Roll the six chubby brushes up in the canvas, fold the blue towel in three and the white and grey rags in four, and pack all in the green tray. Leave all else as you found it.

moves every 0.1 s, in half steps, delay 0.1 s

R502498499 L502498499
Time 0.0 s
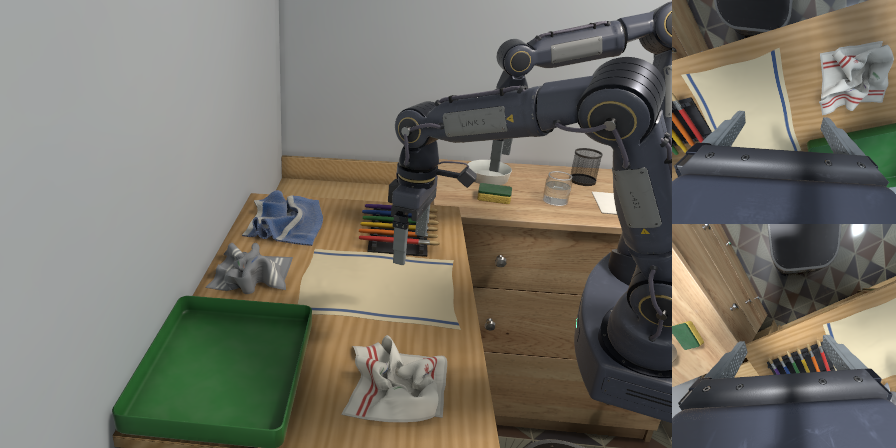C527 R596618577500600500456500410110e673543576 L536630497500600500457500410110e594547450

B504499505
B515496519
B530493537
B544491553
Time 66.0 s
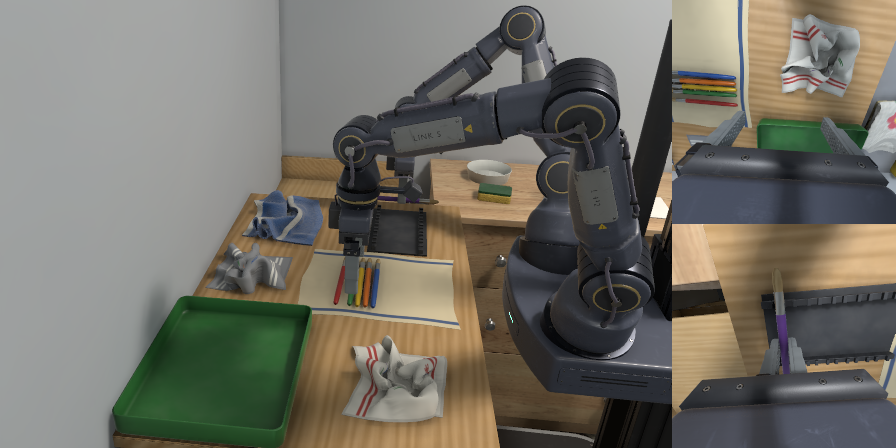C527 R546657609500600500490500400012e607550603 L510630475500600500487500401110e580548448

R489496437500466500500
R490500432500464500500
R490500434500464500500
R488500435500464500500e479506499
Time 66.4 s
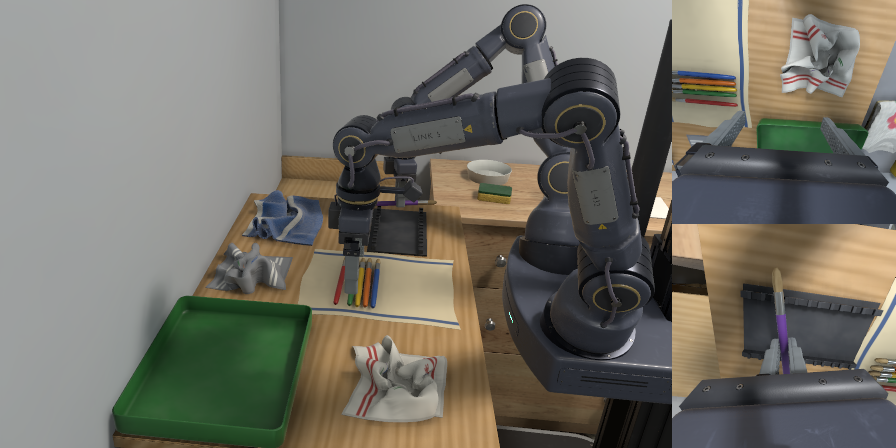C527 R543657598500600500512500401012e605549602 L510630475500600500487500401110e580548448

R488500433500466500500
R488500435500466500500
R488500435498464501500
R488500435498464501500
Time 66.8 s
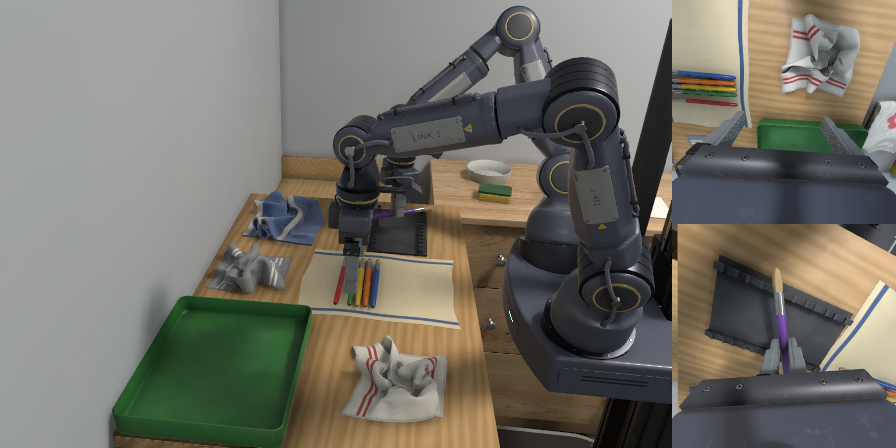C527 R540657584500600500536500407012e600550601 L510630475500600500487500401110e580547448

R488500435500466500500
R488498435501466502500
R488500435500466500500
R489500437500466500500
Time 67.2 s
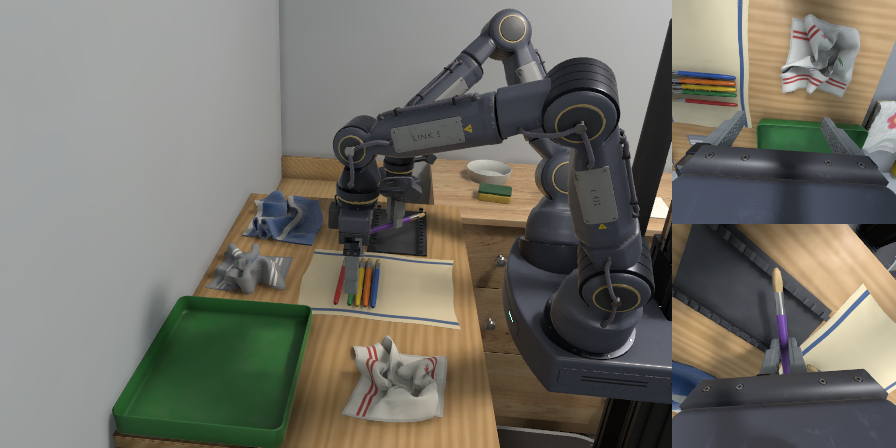C527 R537657569500600500561500421012e593552597 L510630474500600500487500401110e580547448

R488500435500464500500
R488500435498464501500
R488500435498464501500
R490500434500466500500
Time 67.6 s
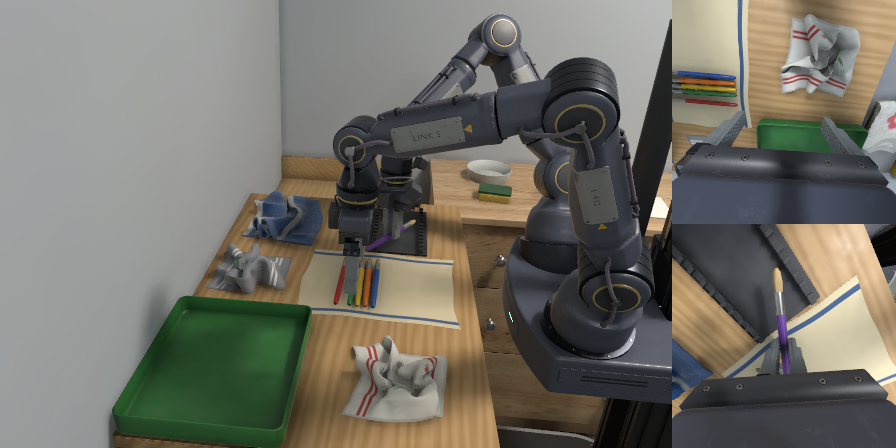C527 R534657555500600500580500440012e586555593 L510630474500600500487500401110e580547448

R490498434501466502500
R488500435501466502500
R489500437500464500500
R489500437500464500500
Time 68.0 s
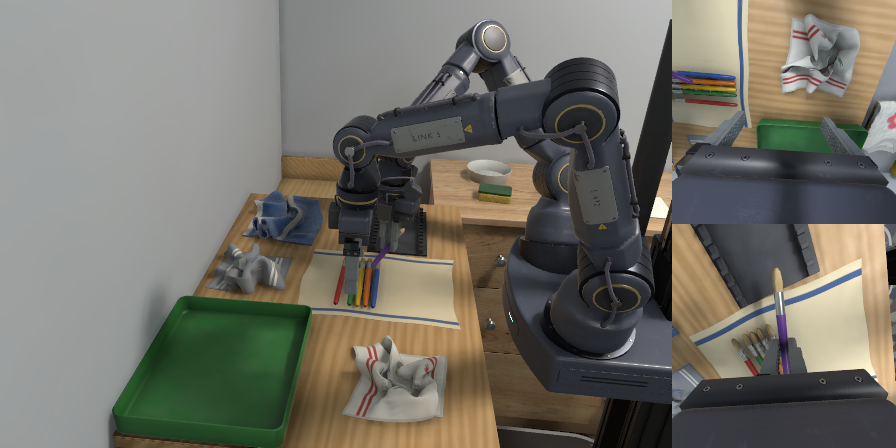C527 R532657543500600500591500458012e580557588 L510630474500600500487500401110e580547448

R490504439498464501500
R492510448498468501500
R494516464500480500500
R497520480
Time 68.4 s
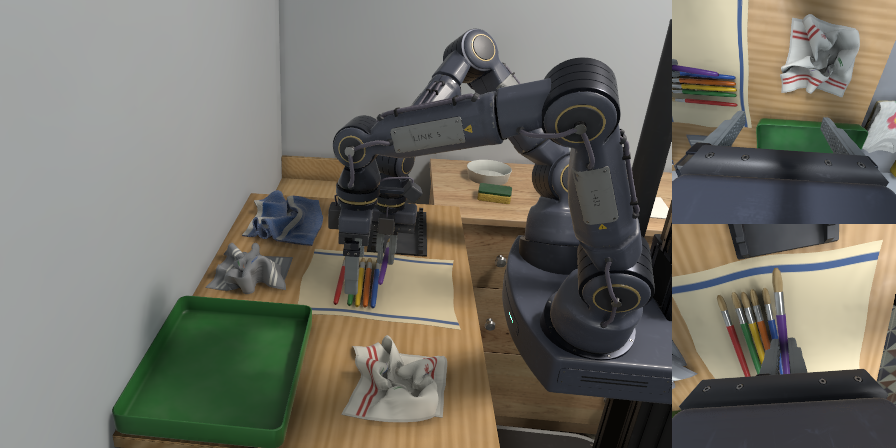C527 R529659530500600500599500485012e572562581 L510630474500600500487500401110e580547448

R500522492
R501524498
R502524501
R502520501
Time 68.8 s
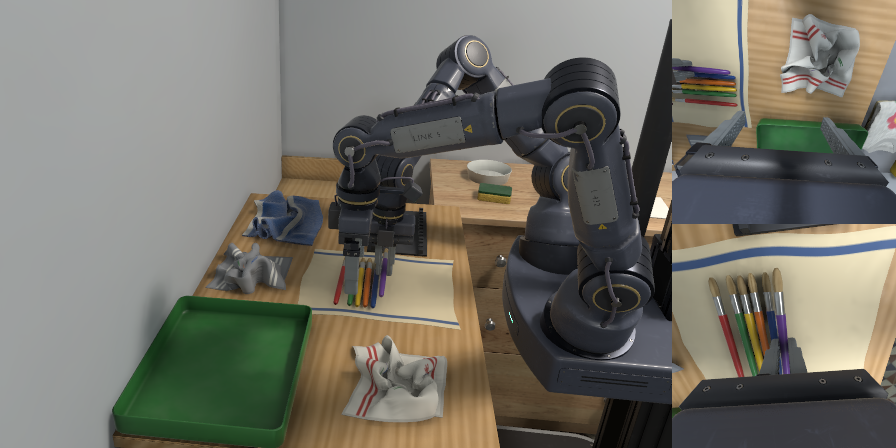C527 R528664528500600500599500486012e569564580 L510630474500600500487500401110e580547448

R502514501
R502508501
hold
hold
